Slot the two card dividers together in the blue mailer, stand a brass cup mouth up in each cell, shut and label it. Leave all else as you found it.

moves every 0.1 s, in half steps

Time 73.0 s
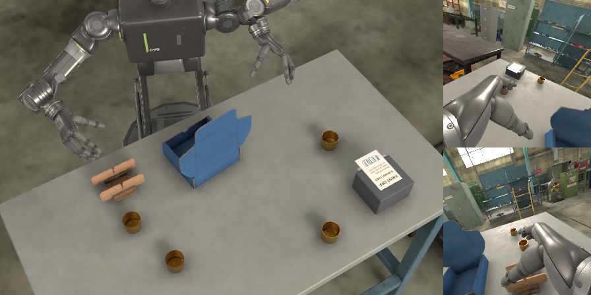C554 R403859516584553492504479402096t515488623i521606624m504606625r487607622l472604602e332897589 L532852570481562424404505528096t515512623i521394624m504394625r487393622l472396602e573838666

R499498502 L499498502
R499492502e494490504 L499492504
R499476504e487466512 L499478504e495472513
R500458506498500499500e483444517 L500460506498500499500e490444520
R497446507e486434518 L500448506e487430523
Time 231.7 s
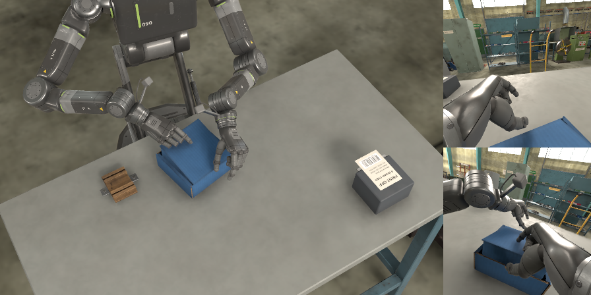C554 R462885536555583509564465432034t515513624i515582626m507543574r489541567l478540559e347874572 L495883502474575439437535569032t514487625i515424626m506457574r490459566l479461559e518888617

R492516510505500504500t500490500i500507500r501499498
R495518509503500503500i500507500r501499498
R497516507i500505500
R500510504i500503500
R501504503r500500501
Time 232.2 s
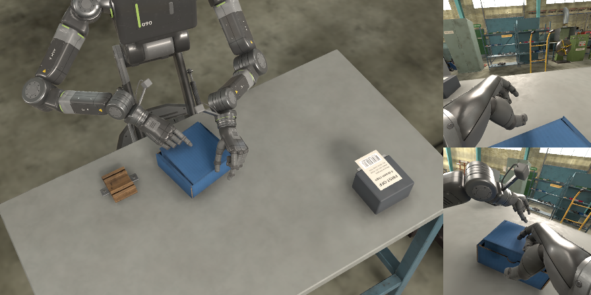C554 R460889538554584510565467432049t515503625i515591626m507543574r490540565l478540559e346875573 L495883502474575439437535569028t515483625i515424626m506457574r490459566l479461559e518888617

hold
Ri500501499
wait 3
Ri500499500 L501496503
hold
Ri499499501
hold
Ri499499501
R501496503i500498500 L509498504t500498500i500505500
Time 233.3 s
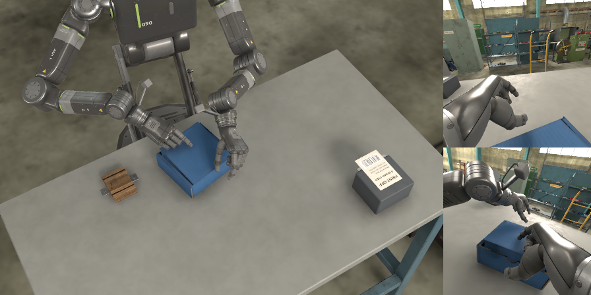C554 R460889538554584510565467432049t515503625i515591626m507543574r490540566l478540559e346875573 L495883502474575439437535569028t515483625i515424626m506457574r490459566l479461559e518888617

R498486506 L532498510500498496500t500492500i500506500
R492478510 L560498517498496489500t500490500i500507500
R483476521 L586498522498496482500t500496500i500507500e551494528
R478486528i500501500 L601500526499496480500t500499500i500503500e562490535
R480502524 L609500529499496480500t501492498i501510498m500500499r500500499
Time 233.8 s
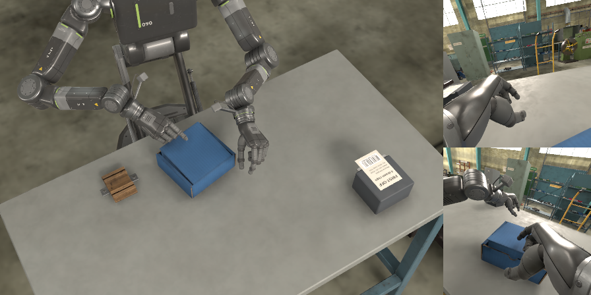C554 R457885542553584510565467432048t515503625i515589626m507543574r490540566l478540559e342873574 L515883507486577438440543567016t515475625i515433626m506457574r490459566l479461559e528887623

R485518518 L609502529499496480500t500497500i499501500m501500500r500501500
R491526512 L608500527500494478500i499499500
R495528509 L606500526500494478500i499497500m500500501
R495528507 L607500528500494478500t500501500e549482540
R497522507 L609500529499496480500
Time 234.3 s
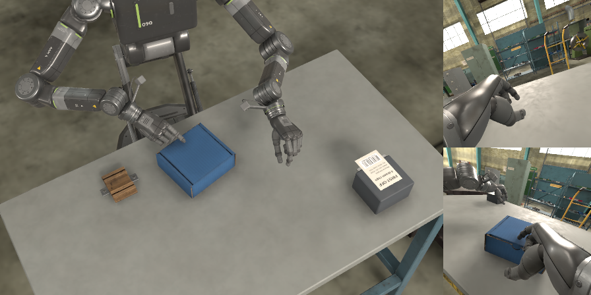C554 R454892544554584510565467432049t515503625i515592625m507543574r490540566l478540559e339875578 L545884514504578437446555564012t515473624i515434625m506457575r490460566l479461559e541884634

R498512506i500498500 L607500528499496480500
R499498504i500497500 L605502528499494480500
R500480500 L608502527500494478500
R498462493t500503500i500495500 L610502527500494478500
R496448477t500509500i500492500 L605500528500494478500e528478528
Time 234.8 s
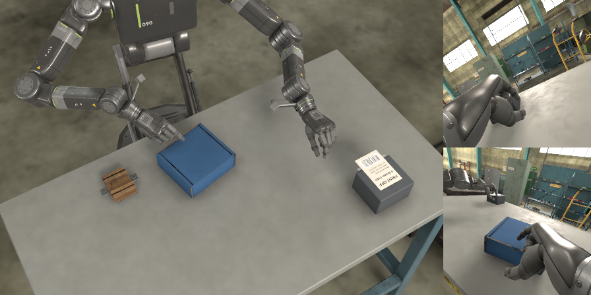C554 R454890543553584510565467432047t515504625i515588625m507543574r490540566l478540559e339874577 L571885520519576437454563562013t515473624i515434625m506457575r490460566l479461559e550880643

R494446459502500501500t500511500i500487500 L607500528500494478500
R495454447507500503500t500510500i500487500 L608500527500496478500
R498466439513500505500t500510500i500488500 L600502524499496480500
R501478430518500509500t500509500i500488500 L584500522498496484500
R505486425522500511500t500509500i500493500 L562500517499496487500
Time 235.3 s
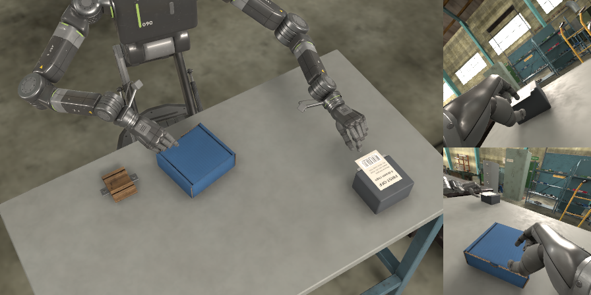C554 R454880527549585520567478429019t514521625i515568625m507543574r490540566l478540559e345867570 L600886527535570438464571560013t515473624i515434625m506457575r490460566l479461559e555875647

R505490425524500509500t500510500i500495500 L532498510
R504492424526502510500t501504499i501494499
R504492424525502512500t500501500i500499500
R504492435520502510500t500501500i500499500
R501494464510500506500t501512497i501490497m500500499r500501498l501500499
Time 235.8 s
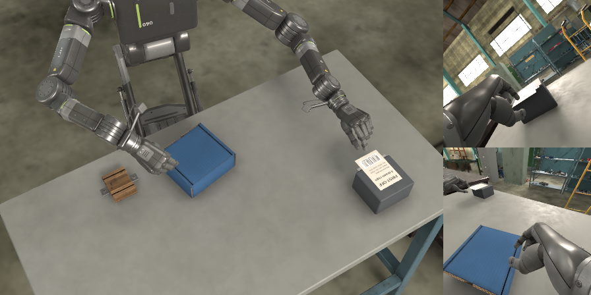C554 R456878510542583537567499426011t515527624i515564625m507543574r490540566l478540559e363861561 L603886527537570439465572560013t515473624i515434625m506457575r490460566l479461559e555875648

R497498490t500503500i500499500m499500500r500501500l501499500
Rt501505499i501496499r500500499
Rt500496501i499506501r500500501
Ri499504501
hold
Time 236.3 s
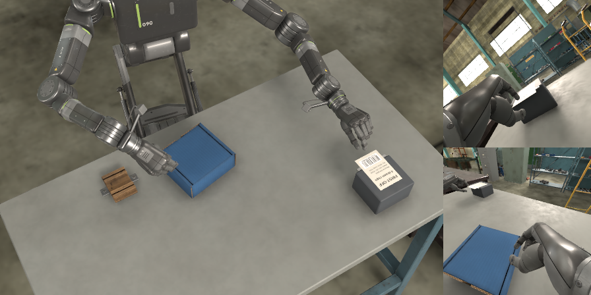C554 R455878509541583538568500426007t515531624i515562625m506544574r490540566l479539559e364860560 L602886528537570439465572560013t515473624i515434625m506457575r490460566l479461559e555875648

R496500499
L496496500
L496496500
hold
hold
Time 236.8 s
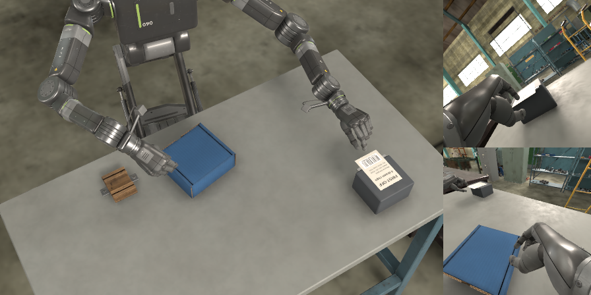C554 R455878509541583538567500426008t515530624i515563625m506544574r490540566l479539559e364860560 L602886527537570439465572560013t515473624i515434625m506457575r490460566l479461559e555875647

L506500485t500498500r500499500
L513504471t501494499i501505499m500500498r500499499l500500499
L517502468t500498500i500501500m500500499r500499500l500500501
L515500472t500499500i500501500l500500501
L511500476t500495499i500504499m500500499r500500499l500500499
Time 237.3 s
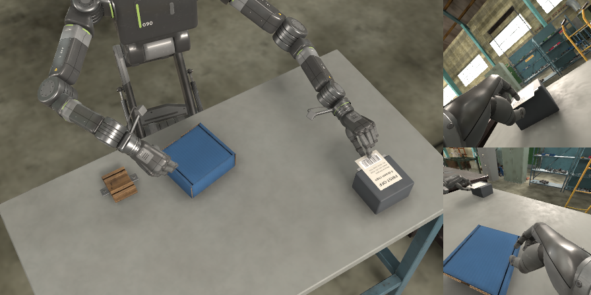C554 R455878508541583538567500426008t515530624i515563625m506544574r490540566l479539559e364860560 L606887520537570439465572560008t515469624i515436625m506457573r490459566l479461560e553872639

L509498482t499500500i500499500m500500501r500501500l500501500
L504498491t500497499i500503499m500499500r500500499l500500499
Lt500503501i500499501m500500501r500500501l500500501
Lt500499500i500501500r499500500
Lt500501501i500498501r500500501
Lt500496500i500503500
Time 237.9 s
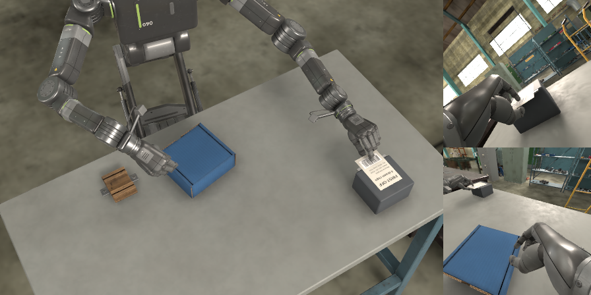C554 R455878509541583538567500426008t515530624i515563625m506544574r490540566l479539559e364860560 L607887518537570439465572560006t515468624i516437625m506457574r490460566l478461560e551871635

hold
Lt500495500i500504500
L499496502t500496500i500503500
Lt500496500i501504500
Lt500499500i500501500
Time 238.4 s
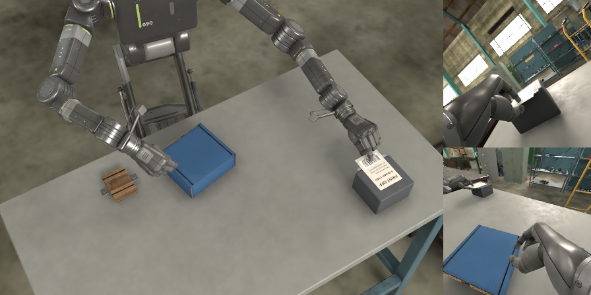C554 R455878509541583538567500426008t515530624i515563625m506544574r490540566l479539559e364860560 L607887518537569438465572560000t515463624i516441626m506457574r490460566l479461560e551870635

Lt500496498i501505498m500500499r500500499l500500499
Lt500492497i501509497m500500497r500500497l501500497
Lt501490496i502510496
Lt501492497i502510496m500500497r500500497l501499497
Lt501494498i502511496m500500497r500500497l501500497
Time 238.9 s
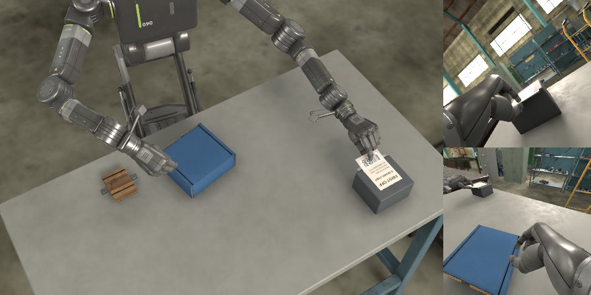C554 R455878509541583538567500426008t515530624i515563625m506544574r490540566l479539559e364860560 L607887518537569438465572560000t516458622i516442625m506456571r491460563l479460556e551870635

Lt500496499m500500497l500500498
Lm500500497r500500497l500500498
Lm500500497l500500498
L497500501t500495498m500500497r499500497l500499498
L498488499m500500497l500499498
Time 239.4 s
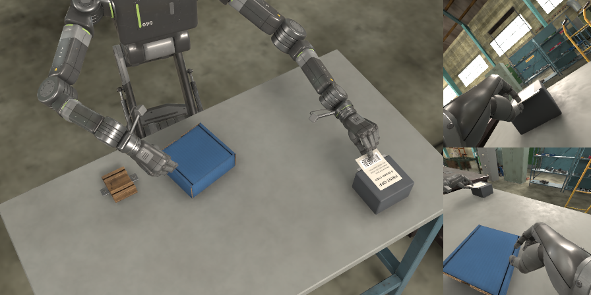C554 R455878509541583538567500426008t515530624i515563625m506544574r490540566l479539559e364860560 L607887518537569438465572560000t516459623i516443625m507456566r490460559l479460553e551870635

L499476497m500500497r500499498
L501468496i501509497m500499498l500499499
L502464494t501495499r500499499l500499499
L502458494i501506498m500499499r500499499
L503456493
